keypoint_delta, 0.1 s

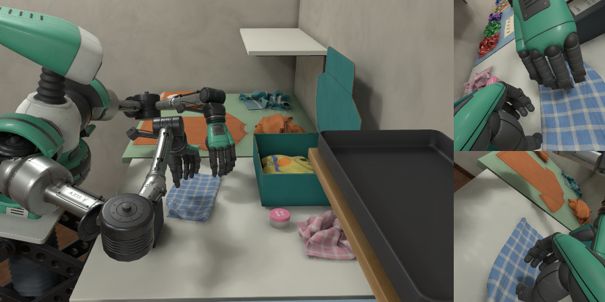R -134 547 1071, 4 100 -1, 14 0 99, 36, tips 15 21 124, 21 72 125, 4 72 126, -13 73 122, -28 74 109. L -38 551 1142, -2 100 0, -24 0 97, 36, tips 15 -21 124, 21 -72 125, 4 -72 125, -13 -73 122, -28 -74 109. Base. Camera 1418, 0 40 92, 100 0 0

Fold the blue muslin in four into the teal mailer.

R494524528505501501499501502t500500500i500500500m500500500r500500500l500500500 L498521476505501499499500498t500500500i500500500m500500500r500500500l500500500 B500500500
